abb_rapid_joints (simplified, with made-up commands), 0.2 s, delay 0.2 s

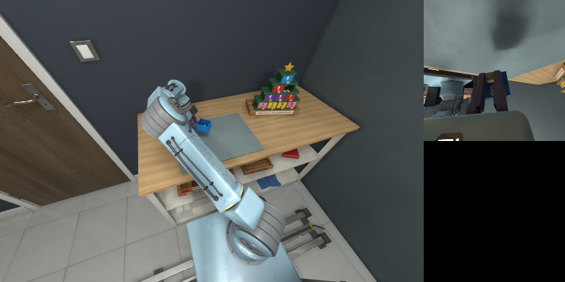R joints -37 55 -50 75 -14 99 89, 603 50 103, -31 -37 -87, 78 -62 -1, 14. Torso joints 439. Base. Camera 14 161 625, 63 -21 -75, -32 -95 0
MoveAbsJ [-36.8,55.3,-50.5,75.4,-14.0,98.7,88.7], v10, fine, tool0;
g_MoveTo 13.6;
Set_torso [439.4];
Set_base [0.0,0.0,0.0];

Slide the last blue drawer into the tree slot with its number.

MoveAbsJ [-37.0,55.2,-50.5,75.5,-14.0,98.7,88.8], v150, fine, tool0;
g_MoveTo 0.0;
Set_base [1.1,-69.6,-0.1];
